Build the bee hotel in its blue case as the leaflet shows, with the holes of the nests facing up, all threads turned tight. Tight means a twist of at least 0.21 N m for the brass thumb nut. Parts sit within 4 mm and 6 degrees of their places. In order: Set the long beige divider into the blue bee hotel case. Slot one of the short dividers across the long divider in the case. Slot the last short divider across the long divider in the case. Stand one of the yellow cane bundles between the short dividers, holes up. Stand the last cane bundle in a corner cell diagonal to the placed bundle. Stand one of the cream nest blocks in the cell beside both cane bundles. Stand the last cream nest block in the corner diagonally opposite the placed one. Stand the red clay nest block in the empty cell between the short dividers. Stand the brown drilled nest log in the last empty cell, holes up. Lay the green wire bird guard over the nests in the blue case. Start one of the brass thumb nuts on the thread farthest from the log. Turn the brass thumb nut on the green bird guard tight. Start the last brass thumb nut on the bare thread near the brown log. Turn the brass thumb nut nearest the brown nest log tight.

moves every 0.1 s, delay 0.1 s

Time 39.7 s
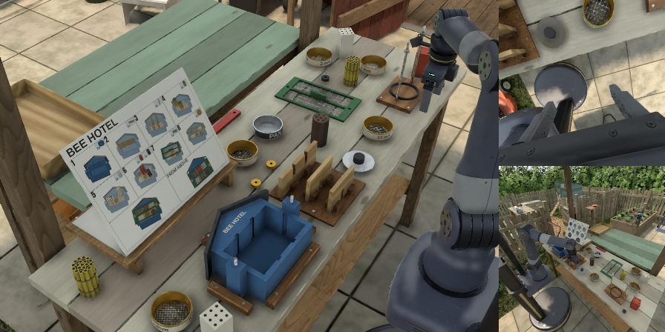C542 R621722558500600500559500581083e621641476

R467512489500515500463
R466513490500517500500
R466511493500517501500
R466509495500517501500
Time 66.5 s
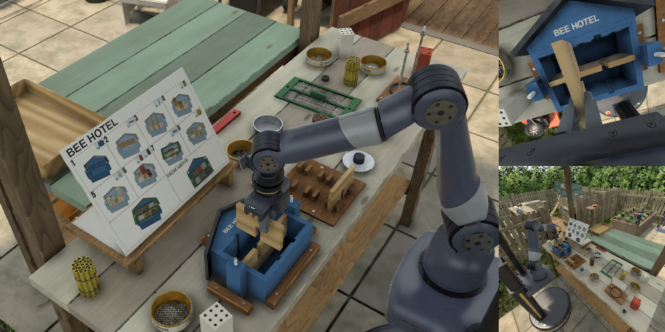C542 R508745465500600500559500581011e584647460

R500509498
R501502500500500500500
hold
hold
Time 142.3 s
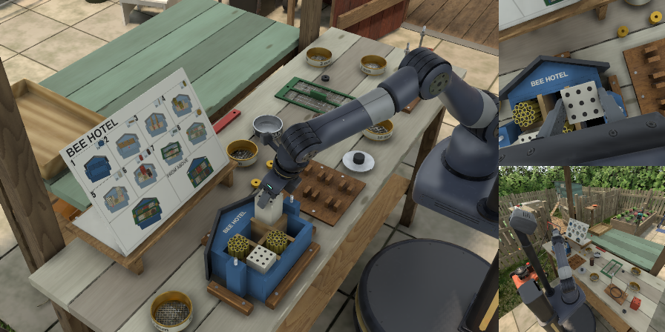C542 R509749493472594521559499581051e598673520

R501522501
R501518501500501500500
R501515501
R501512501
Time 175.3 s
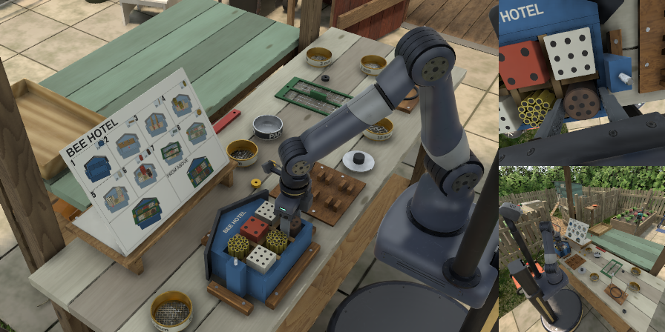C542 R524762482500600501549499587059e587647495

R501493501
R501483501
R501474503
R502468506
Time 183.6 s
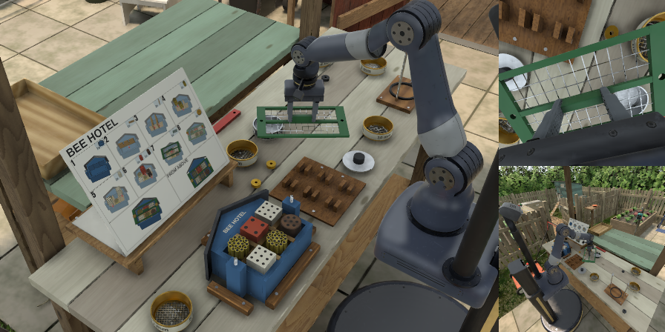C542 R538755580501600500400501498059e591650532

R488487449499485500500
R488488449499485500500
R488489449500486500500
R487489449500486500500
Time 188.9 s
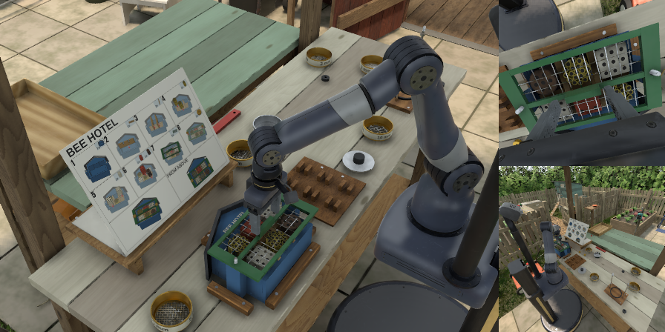C542 R508747475501600500442500419072e581650493

R502495543
R502501550
R502504552500501500500
R502507552500503500500
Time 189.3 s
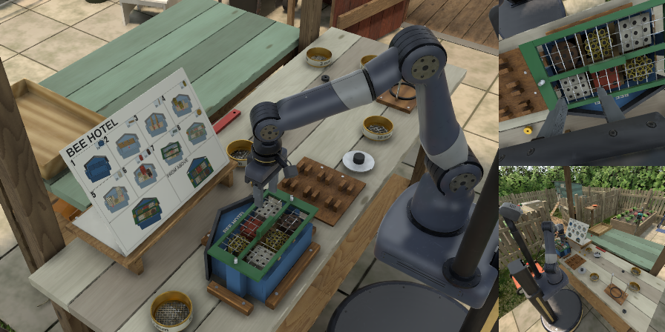C542 R508744492501600500442500419050e584648499

R503509551501506501500
R504513551501508501500
R504517549501509500500
R499522546501509500500
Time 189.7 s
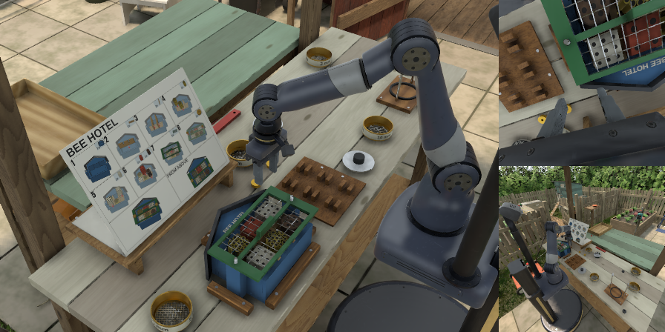C542 R509748515500600500435500424050e583649507

R495526543500509501500
R492529538500508501500
R490530533501507500500
R491530524501504500500
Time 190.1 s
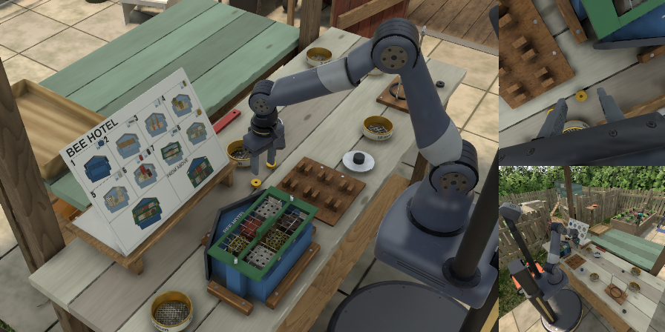C542 R507760534500600500426500433050e576654516

R494527515501502501500
R497522508
R500517503
R501509501500500500500
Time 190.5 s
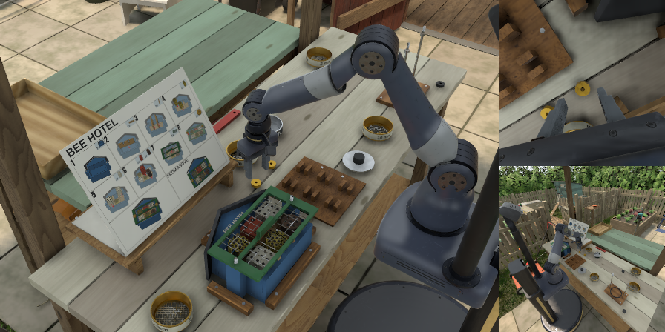C542 R504772542500600501423500437050e568661521

R501502500
hold
hold
hold
hold
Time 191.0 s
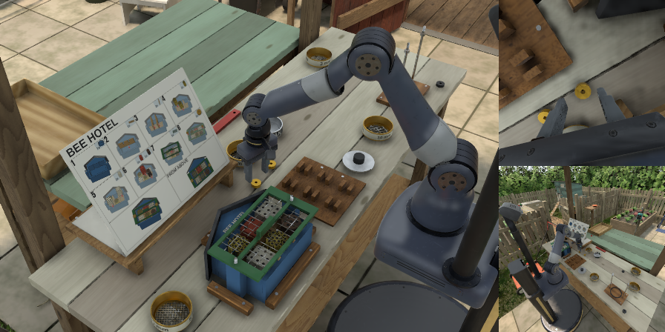C542 R504775542500600501423500437050e567662521

hold
R501499499
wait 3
R501501500500497500500
R501503500500494500500
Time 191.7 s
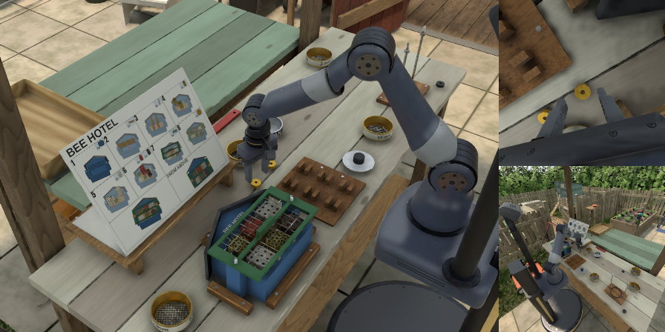C542 R504775542500600501423500436050e567662521

R500506500500491500500
R500509500499490500500
R500514500499492500500
R501516500500494500500
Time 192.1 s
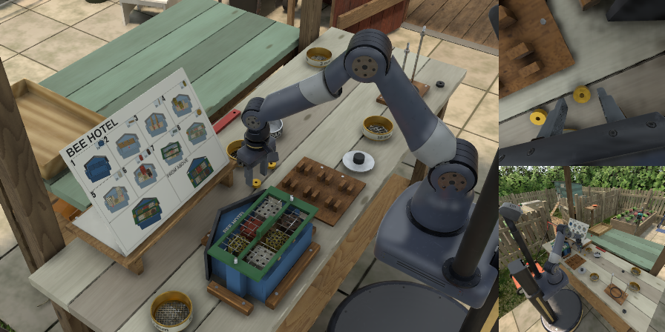C542 R504778542500600500432500427050e565663521

R501514500
R501510500
R501505500
hold
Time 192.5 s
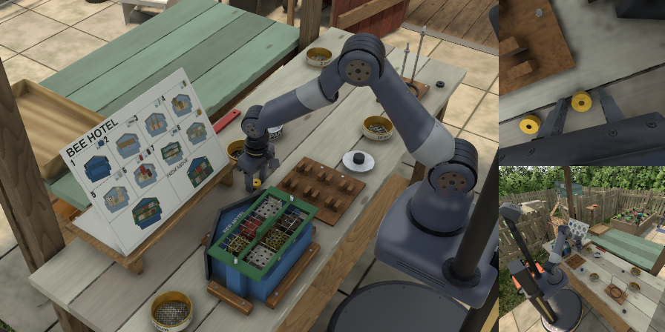C542 R504784541500600500435500424050e562666522

R501499500
R501499500500500500473
hold
hold
hold
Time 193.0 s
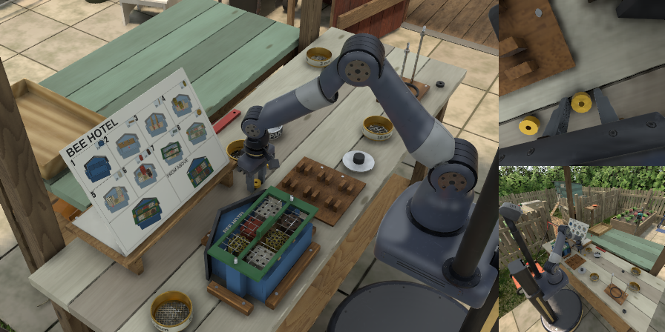C542 R504784541500600500435500424035e562666522

hold
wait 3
R501488500
R502475499500499500500
R502463496500498500500
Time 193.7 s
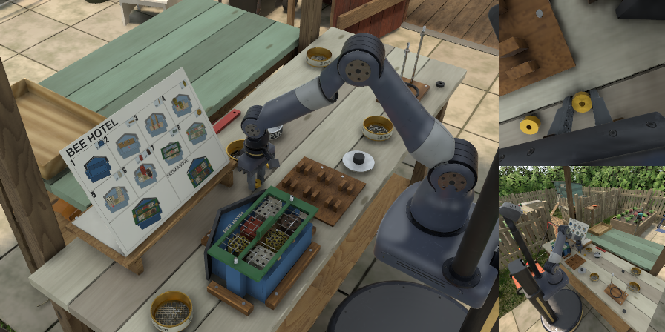C542 R504783541500600500435500424029e563666522

R502457491500497500500
R501453485500496500500
R500453478500495500500
R498458469500495500500
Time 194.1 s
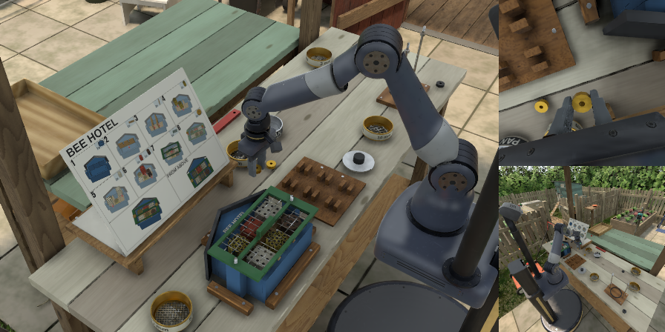C542 R504765538500600500438500421029e571658518

R496467461500495500500
R492480454500495500500
R489490451499495500500
R489494449499495500500
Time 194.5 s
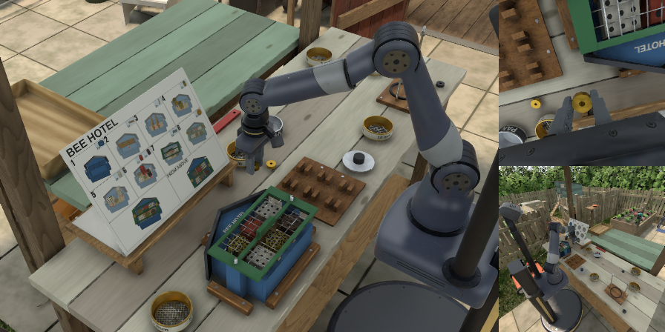C542 R501750521500600501445501417029e576653509

R490493449500495500500
R493488450500495500500
R495484450499495500500
R497483450499495501500
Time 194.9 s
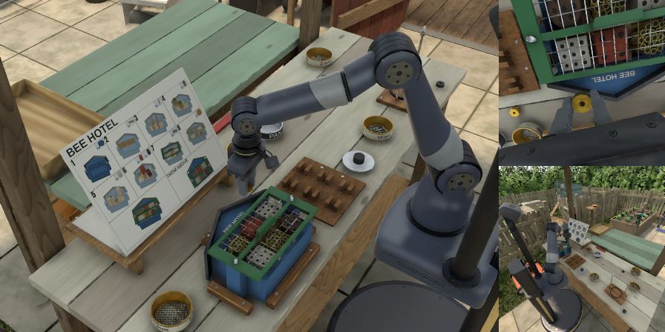C542 R496747498500600501451501413029e574654501

R497485450500495501500
R497488449500495500500
R497493449499495500500
R496498450499496500500
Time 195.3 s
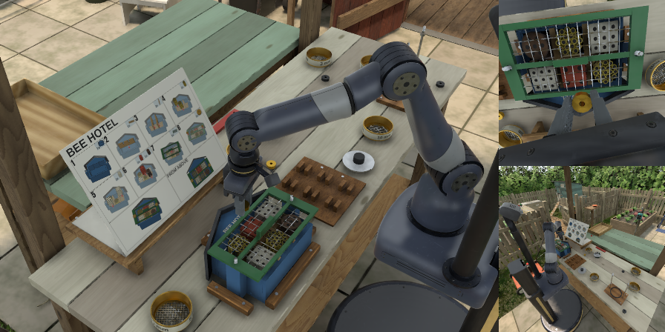C542 R494741476500600501458501409029e574655492

R494502453500496500500
R494507461500497500500
R495511470499498500500
R496513481
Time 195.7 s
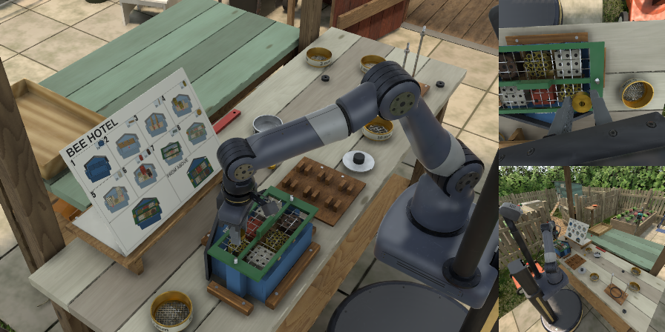C542 R491742455500600501464501407029e569661482

R498513489
R500508495
R501504499
R501501501
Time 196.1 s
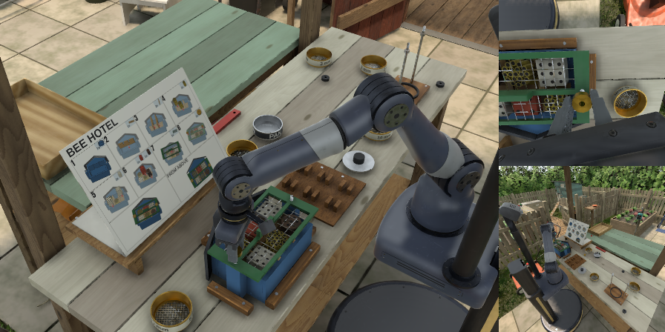C542 R490747449500600500465500407029e566664479

R501501501
hold
hold
hold
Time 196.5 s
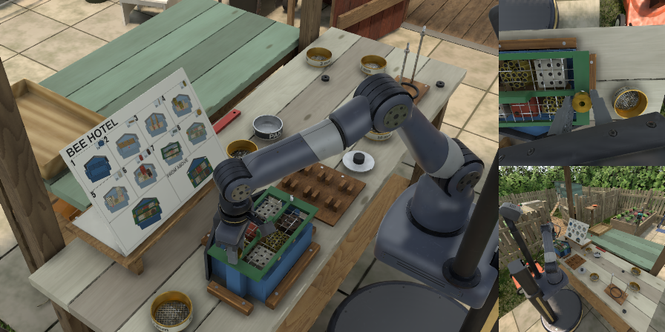C542 R490748449500600500464500407029e566664479

R500499501500500501500
R500501501501500501500
R500503501501500501500
R501504500
R501504500
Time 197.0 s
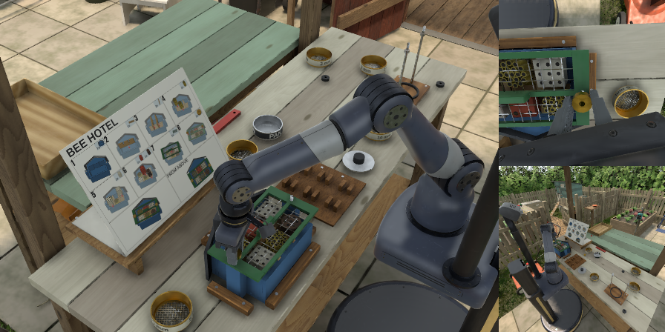C542 R490749449499600501464501407029e566664479

R501505501
R501505501
R501499501
hold
